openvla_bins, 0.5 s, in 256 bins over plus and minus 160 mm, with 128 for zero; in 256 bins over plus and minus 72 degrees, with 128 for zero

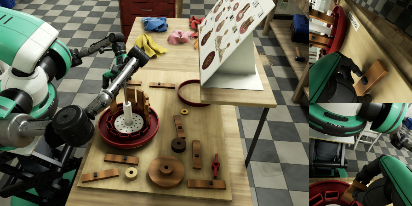R -172 -33 1050, -12 84 53, -82 -38 43, 7, tips 14 34 124, 23 56 125, 5 55 125, -10 43 55, -22 42 51. L -134 -110 1338, 41 72 57, 12 -66 74, 25, tips 15 -19 124, 15 -75 125, 6 -43 74, -10 -40 66, -21 -39 59. Base. Camera 826, -1 -75 -66

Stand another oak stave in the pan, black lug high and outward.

128 128 128 128 128 128 27 128 113 132 129 135 130 128 136 132 128 128 128 128 128 128 128 128 128 128 128 128 44 128 123 128 128 133 128 128 128 128 128 128 128 128 128 128 128 128 128
